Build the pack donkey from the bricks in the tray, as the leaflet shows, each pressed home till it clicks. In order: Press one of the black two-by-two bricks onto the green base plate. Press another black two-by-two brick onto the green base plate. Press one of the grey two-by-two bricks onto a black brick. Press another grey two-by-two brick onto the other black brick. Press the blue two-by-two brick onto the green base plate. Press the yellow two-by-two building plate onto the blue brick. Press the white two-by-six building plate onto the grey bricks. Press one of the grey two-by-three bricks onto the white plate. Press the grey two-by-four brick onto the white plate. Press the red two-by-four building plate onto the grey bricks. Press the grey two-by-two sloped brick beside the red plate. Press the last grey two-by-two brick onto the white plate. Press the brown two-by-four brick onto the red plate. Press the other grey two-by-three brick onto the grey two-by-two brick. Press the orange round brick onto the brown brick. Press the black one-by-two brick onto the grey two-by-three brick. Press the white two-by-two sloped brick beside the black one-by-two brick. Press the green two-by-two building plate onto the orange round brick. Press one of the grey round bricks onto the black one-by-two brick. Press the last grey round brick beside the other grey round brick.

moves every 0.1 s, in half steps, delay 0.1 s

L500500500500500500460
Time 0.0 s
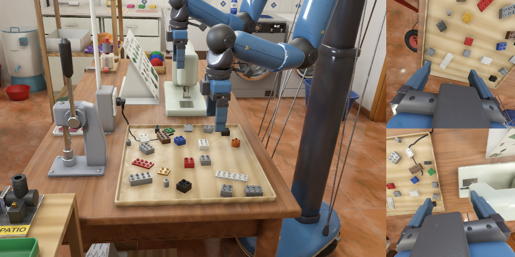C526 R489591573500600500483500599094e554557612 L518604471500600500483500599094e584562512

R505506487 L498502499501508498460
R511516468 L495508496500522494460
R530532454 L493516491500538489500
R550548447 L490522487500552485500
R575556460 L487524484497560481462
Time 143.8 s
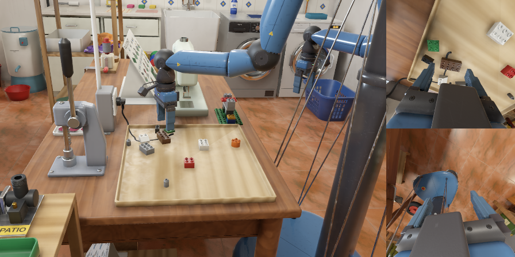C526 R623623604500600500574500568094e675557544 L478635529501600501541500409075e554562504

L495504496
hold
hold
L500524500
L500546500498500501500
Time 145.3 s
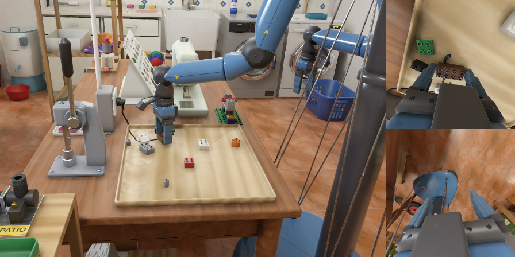C526 R623623604500600500574500568094e675557544 L477647528499600500539500408075e550561506

hold
hold
hold
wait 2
L500474500
L507448503500498500500
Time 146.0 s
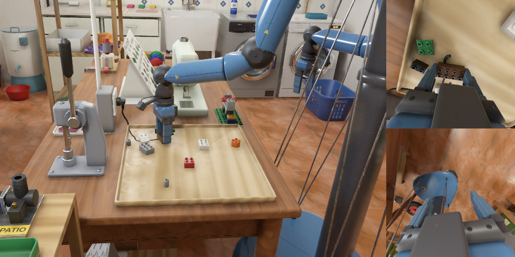C526 R623623604500600500574500568094e675557544 L477647528499600500539500408062e550561506

L536436517500486500500
L570436532499472498500
L594444542499462498500
L609452549502456499500
L616458552502454499500
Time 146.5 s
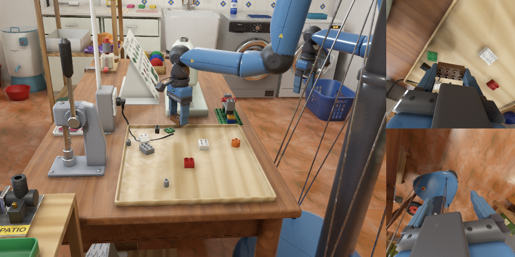C526 R623623604500600500574500568094e675557544 L493631536499600499559500419062e563564502

L614460553501454497500
L610462561501452497500
L601468573502452499500
L585482592502450499500
L568494609501450497500
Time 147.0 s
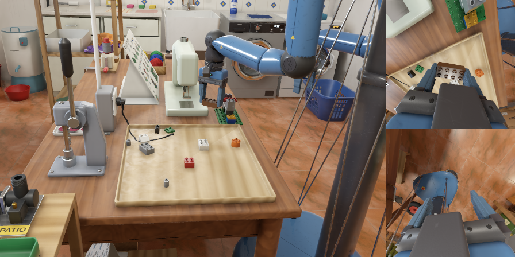C526 R623623604500600500574500568094e675557544 L520621550499600499586501449062e576564493

L560498619501450497500
L557500621502452499500
L553500616502454499500
L549500602503458498500
L534510571502470499500
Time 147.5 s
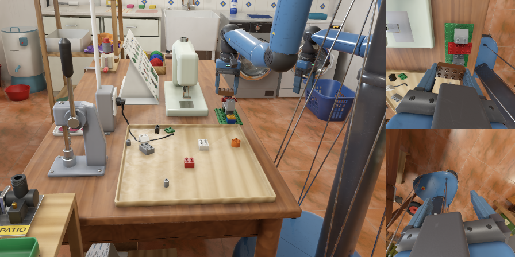C526 R623623604500600500574500568094e675557544 L538620584500600499600500496062e568564508

L520518540502484499500
L510514518
L503504505502498499500
hold
hold
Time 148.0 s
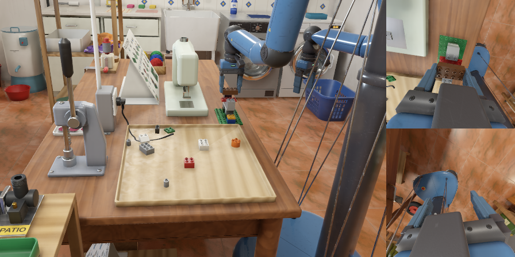C526 R623623604500600500574500568094e675557544 L542623591500600500600500507062e566563515

L498500501
L498502501
L498512501
L500522500
L500522500
L499518503501500502500
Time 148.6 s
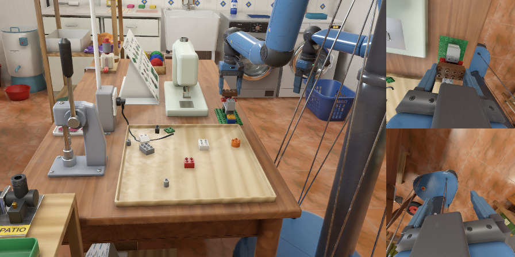C526 R623623604500600500574500568094e675557544 L542626591500600500600500507062e566563516

L499514503
L501510502
L500506500
hold
hold
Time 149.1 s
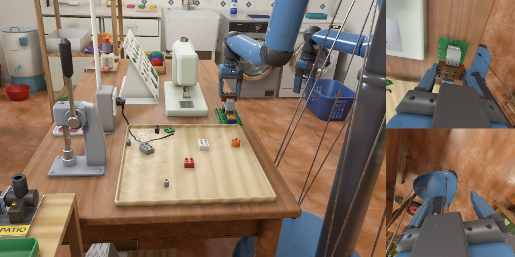C526 R623623604500600500574500568094e675557544 L542629592500600500600500507062e566562516

L500512500
L500520500
L500526500
L500530500
hold
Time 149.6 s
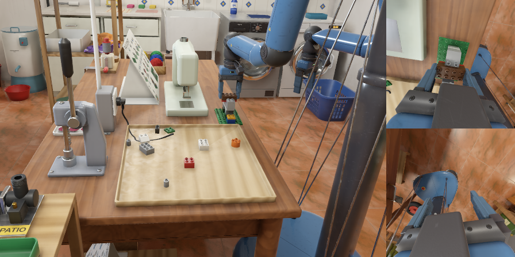C526 R623623604500600500574500568094e675557544 L542630592500600500600500507063e566562517

hold
hold
L500514500
L501504497500500500510
L502502499
hold
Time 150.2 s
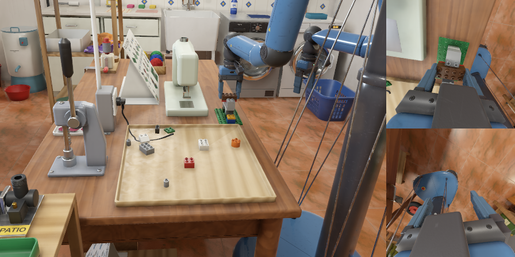C526 R623623604500600500574500568094e675557544 L542630592500600500600500507062e566563516

hold
L499496498
L499474498
L498454494500498500471
L489454464499494498500
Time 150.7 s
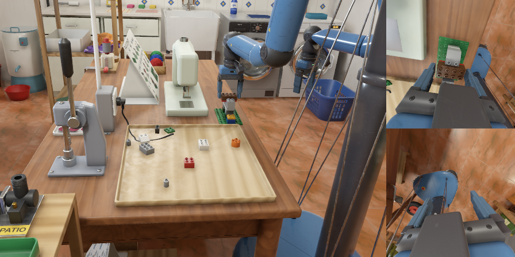C526 R623623604500600500574500568094e675557544 L542628592500600500600500507072e566563516

L479466427499490498500
L474488399500488500500
L468506383498486501500
L460514382498484501500
L449516390500482500500
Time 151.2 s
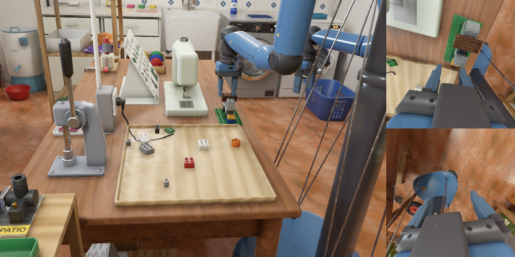C526 R623623604500600500574500568094e675557544 L537621575500600500599500515043e571564500

L427516404500482500500
L409516417498482501500
L401518423498482501500
L399518424498482501500
L397516425498482501500
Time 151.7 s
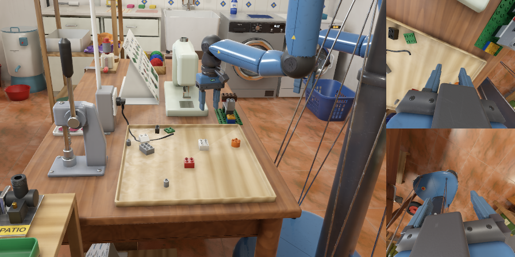C526 R623623604500600500574500568094e675557544 L515626546501600501595499532043e576564495

L399516424498482501500
L399514424498482501500
L398514422497482502500
L396516423497482502500
L399516427498482501500
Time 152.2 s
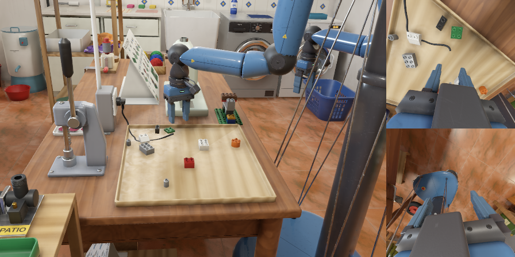C526 R623623604500600500574500568094e675557544 L488630526501600500588499548043e563564501

L405514429498482501500
L415514437498484501500
L442518455498490501500
L469522475499494503500
L488516489
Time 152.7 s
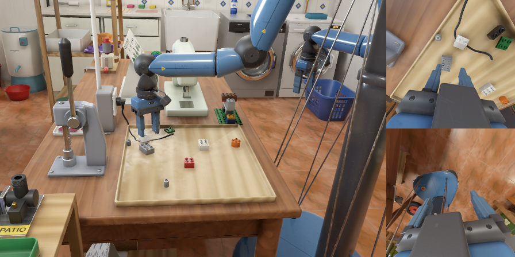C526 R623623604500600500574500568094e675557544 L465635509501600500580499560043e543560502

L496504498
L500498500500500500500
hold
L497504499
L499524498
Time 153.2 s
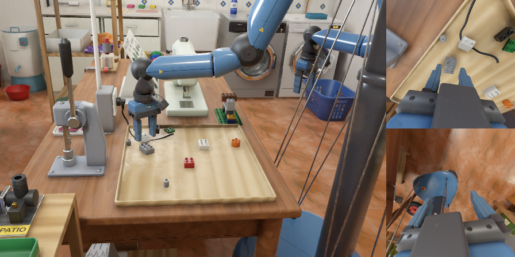C526 R623623604500600500574500568094e675557544 L464637508500600500579500561043e541559501

L500544500
L501548502
L500540500
L500522500
hold
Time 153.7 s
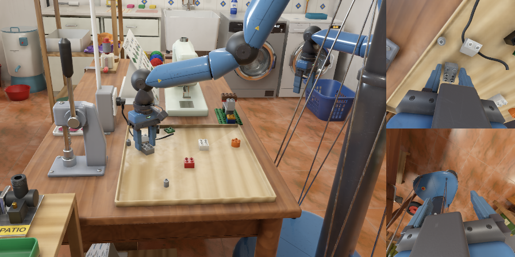C526 R623623604500600500574500568094e675557544 L463646508501600500579500561043e537557502

L500500500
L502500499500500500476
hold
hold
hold
hold
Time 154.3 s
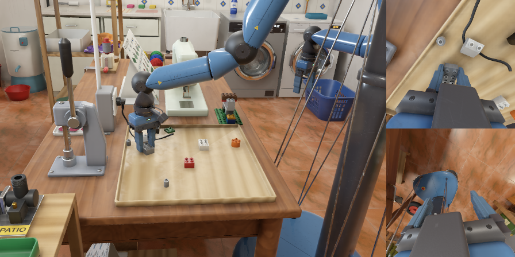C526 R623623604500600500574500568094e675557544 L463647508501600500579500561031e536557502

hold
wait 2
L500474500
L503450505
L528442527500506500500
L557446551500512500500
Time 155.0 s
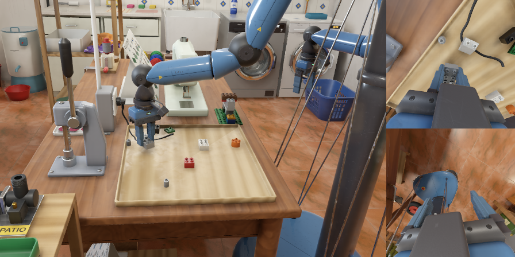C526 R623623604500600500574500568094e675557544 L464640509500600500580500560030e539558501

L579458569500516500500
L590472581500520500500
L593478586501520497500
L593478586501520497500
L593478586502520499500
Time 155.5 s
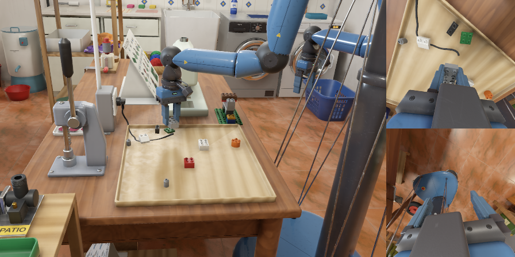C526 R623623604500600500574500568094e675557544 L484631527500600499588501548030e560563502

L595478585502520499500
L595478585502520499500
L595478585501520497500
L593478586501520497500
L593478586502520499500
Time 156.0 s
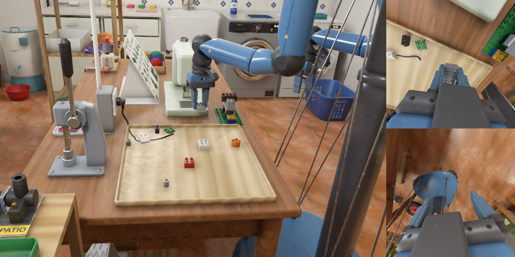C526 R623623604500600500574500568094e675557544 L512624552500600499596501529030e571564499

L593478586502520499500
L594478584501520497500
L589478580501520497500
L578482570501518497500
L554498550502512499500
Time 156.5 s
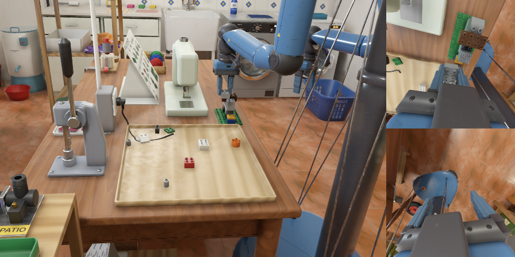C526 R623623604500600500574500568094e675557544 L536618574500600500599500511030e570564501

L532512529502506499500
L516512513
hold
hold
L500500500
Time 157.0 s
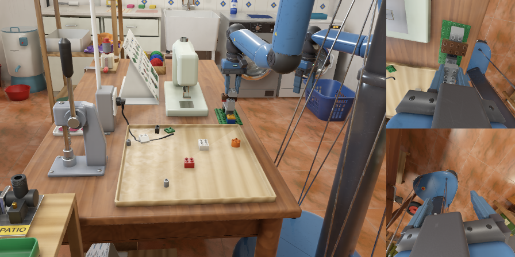C526 R623623604500600500574500568094e675557544 L543620580500600500600500507030e569564505

L500502500
L500512500
L500524500498502501500
L500524500
L500516500500500500500
L500512500
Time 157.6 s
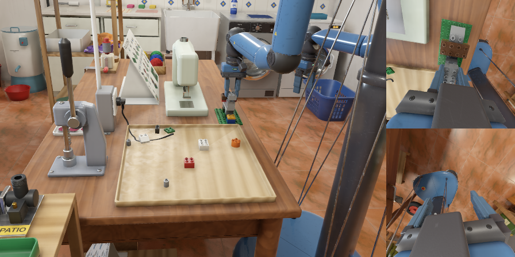C526 R623623604500600500574500568094e675557544 L543624580500600499600500506030e569564505

L500512500
hold
hold
L500508500
L500514500
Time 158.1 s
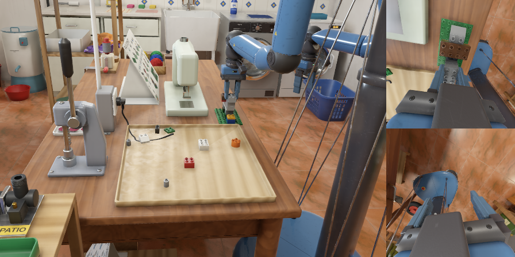C526 R623623604500600500574500568094e675557544 L543626580500600500600500507030e569564505

L500518500
L500518500
L500520500
hold
hold
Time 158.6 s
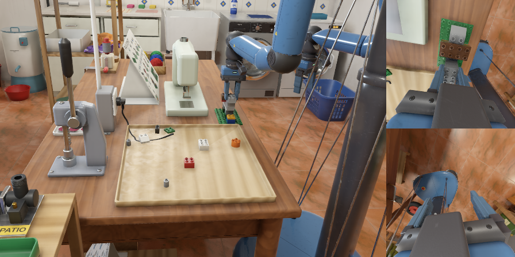C526 R623623604500600500574500568094e675557544 L543627580500600500600500507031e569564505

hold
L500510500
L500502500500500500510
hold
L500500500
hold
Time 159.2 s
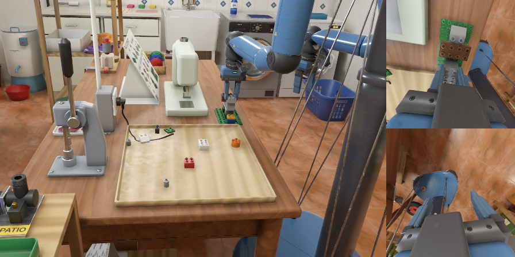C526 R623623604500600500574500568094e675557544 L542627580500600500600500506030e569564505

hold
hold
L500496500
L500478500
L500456493500498500503
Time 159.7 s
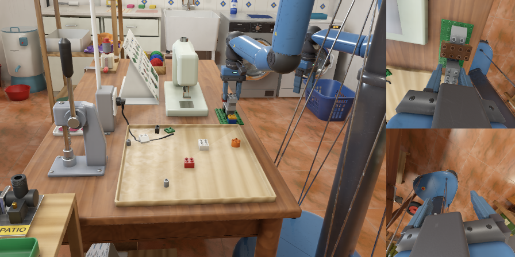C526 R623623604500600500574500568094e675557544 L543627580500600500600500506040e569564505

L499450464500490500500
L500458430500482500500
L501476400500474500500
L502498382499470498500
L499518379499468498500
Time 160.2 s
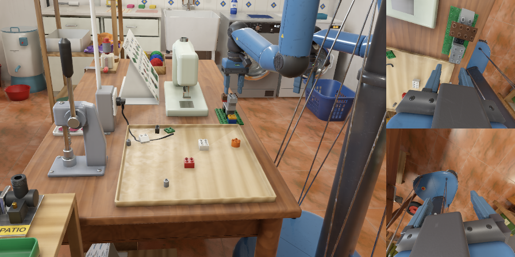C526 R623623604500600500574500568094e675557544 L542616567500600500598500519043e574564493

L500534384500468500500
L501546388498470501500
L501554392498472501500
L501554400498474501500
L500552412499476503500
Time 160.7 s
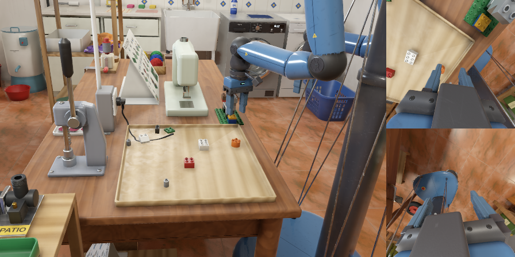C526 R623623604500600500574500568094e675557544 L542624538501600500590499543043e592558473

L501546441499484503500
L500538471500492500500
L498522489
hold
L500500500498500501500
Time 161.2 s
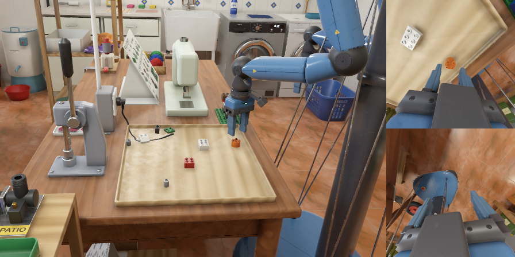C526 R623623604500600500574500568094e675557544 L542636521501600501582499557043e603555475

hold
hold
L500524500
L500546500
L500550500
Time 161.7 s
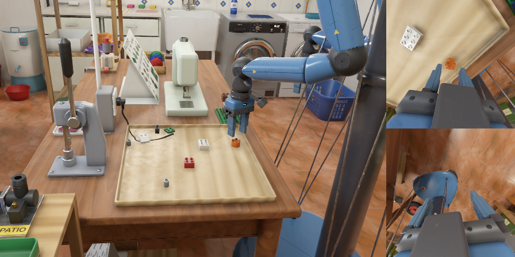C526 R623623604500600500574500568094e675557544 L542639521500600500582500557043e602556474

L500540500
L500524500
hold
hold
L502498499500500500476
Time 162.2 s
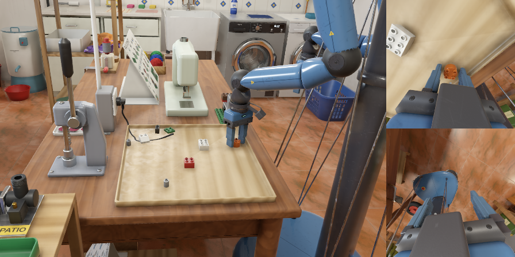C526 R623623604500600500574500568094e675557544 L542647521500600500582500557043e600557476

hold
hold
hold
hold
hold
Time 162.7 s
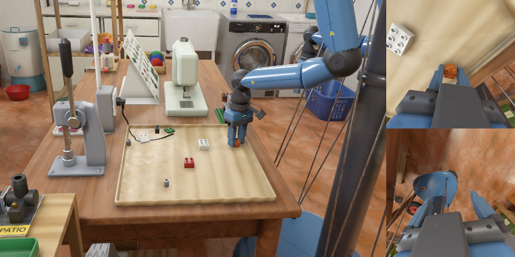C526 R623623604500600500574500568094e675557544 L542647521500600500582500557034e600557476

hold
hold
L498478501
L499452506
L499434527500506500500
L500428556500514500500
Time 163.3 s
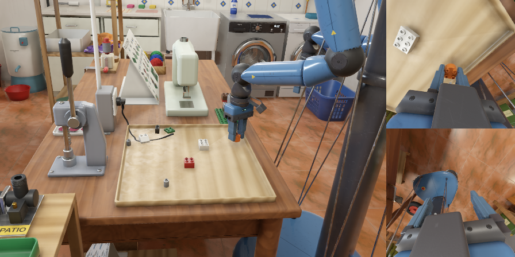C526 R623623604500600500574500568094e675557544 L542640523500600500583500556030e601556475

L498432582500518500500
L498440599501522497500
L497444609501524497500
L498446610500524500500
L499456615500524500500
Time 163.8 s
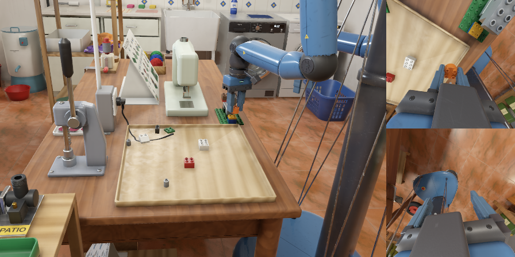C526 R623623604500600500574500568094e675557544 L542623547500600500592500539030e585561477

L498468618502526499500
L499478619501526497500
L498488618500526500500
L497492612500524500500
L499494598502522499500
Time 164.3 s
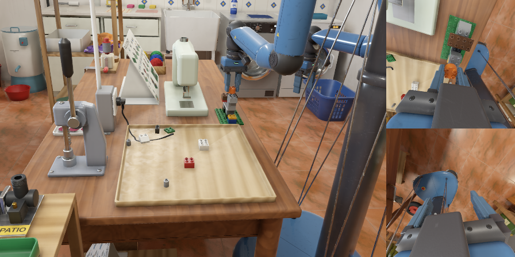C526 R623623604500600500574500568094e675557544 L542616579500600499599501516030e570564502

L500506568502516499500
L501516536
L499512513503502501500
hold
hold
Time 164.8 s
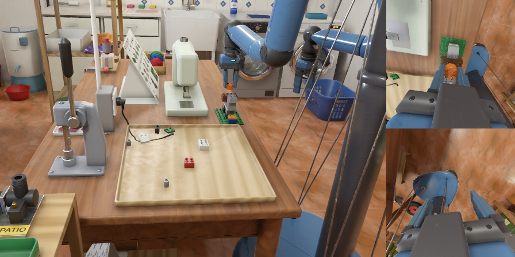C526 R623623604500600500574500568094e675557544 L542618592500600500600500507030e566563516

L500500500
L500504500
L503514501497498499500
L504524499497496499500
L504522499
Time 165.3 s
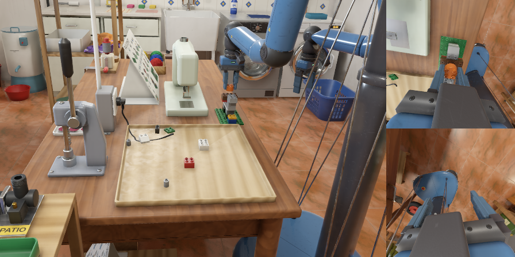C526 R623623604500600500574500568094e675557544 L542620592500600499600500507030e566563516

L502518499
L499512498
L499510498
L500506500
hold
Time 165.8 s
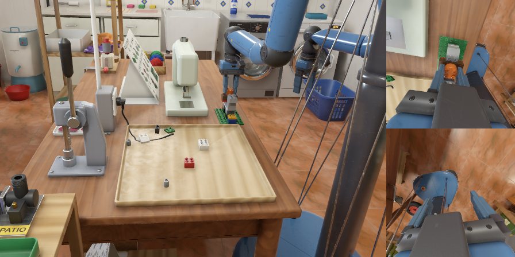C526 R623623604500600500574500568094e675557544 L542624592500600499600500508030e566562516

L500506500500500500500
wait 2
L500510500
L500514500
L500516500
L500516500
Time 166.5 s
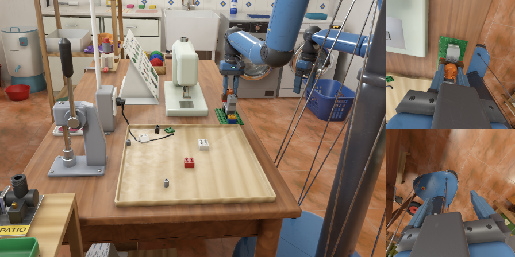C526 R623623604500600500574500568094e675557544 L542625592500600500600500509030e566562516

hold
hold
hold
L500510500
L500504500500500500510
L500502500
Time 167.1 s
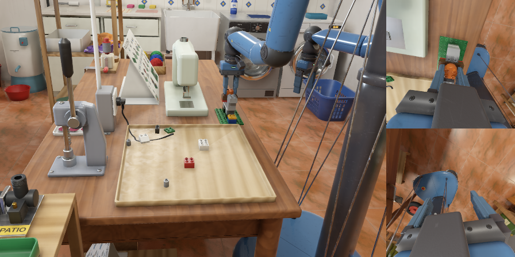C526 R623623604500600500574500568094e675557544 L542625592500600500600500509030e566562516

hold
hold
L502494499
L501474497
L495454493500496500496
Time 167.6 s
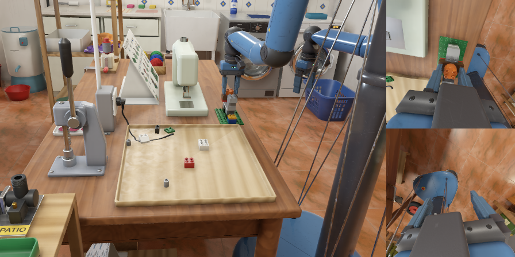C526 R623623604500600500574500568094e675557544 L543624592500600500600500509040e566563516

L476452468500480500500
L454462437500464500500
L437480412500450500500
L430496398500442500500
L428504395498440501500
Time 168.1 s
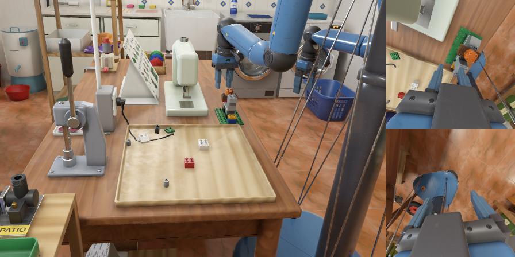C526 R623623604500600500574500568094e675557544 L531615577500600500593500538036e567564508

L425508398498440501500
L416514412498438501500
L404524428498438501500
L392536448498440501500
L384544466498442501500
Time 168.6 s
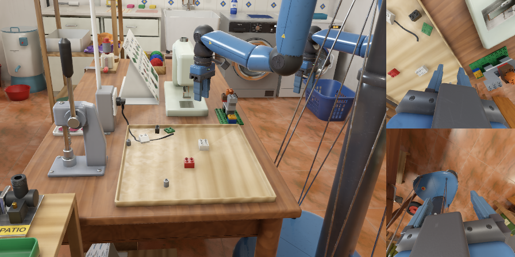C526 R623623604500600500574500568094e675557544 L508619553501600500557499582036e569564500

L381546475498444501500
L384544476499446503500
L391542475499448503500
L403538479499452503500
L432536486499468503500
